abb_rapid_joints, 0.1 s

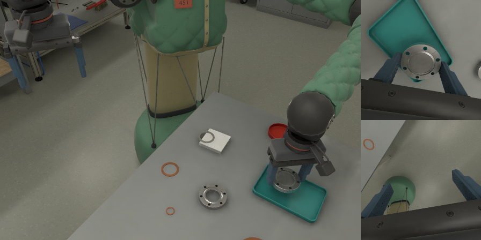R joints -14 121 21 108 120 -85 26, 648 -513 296, 0 0 -100, 0 -100 0, 110. L joints 94 17 -95 76 94 -87 47, 895 -42 56, -1 0 -100, -21 -98 0, 70. Torso joints 492. Camera 1269 -449 691, -69 25 -68, 33 94 1
T_ROB_R: MoveAbsJ [-14.0,121.1,21.0,107.7,119.8,-84.9,26.0], vmax, fine, tool0;
T_ROB_R: g_MoveTo 110.0;
T_ROB_L: MoveAbsJ [93.8,17.4,-94.8,76.5,94.3,-87.0,46.9], vmax, fine, tool0;
T_ROB_L: g_MoveTo 69.6;
Set_torso [491.6];

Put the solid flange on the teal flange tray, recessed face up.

T_ROB_R: MoveAbsJ [-13.9,121.1,21.0,107.6,119.8,-85.0,25.9], vmax, fine, tool0;
T_ROB_L: MoveAbsJ [93.3,18.0,-95.3,75.7,93.9,-86.4,45.5], vmax, fine, tool0;
T_ROB_L: g_MoveTo 56.0;
Set_torso [489.7];
